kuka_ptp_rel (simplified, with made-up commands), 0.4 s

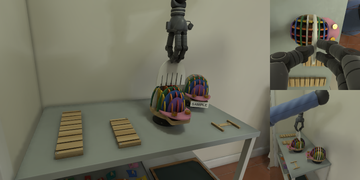R joints 130 45 -123 122 -72 26 11, 630 -255 1123, -6 4 -100, -87 49 7, 0, tips 0 -12 176, 15 11 177, -15 11 178. Torso joints 716. Camera 266 432 1216, 62 -72 -32, -75 -66 5

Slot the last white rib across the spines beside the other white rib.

PTP_REL {A1 -3.39, A2 -0.07, A3 -1.52, A4 0.64, A5 2.60, A6 -4.21, A7 0.77}
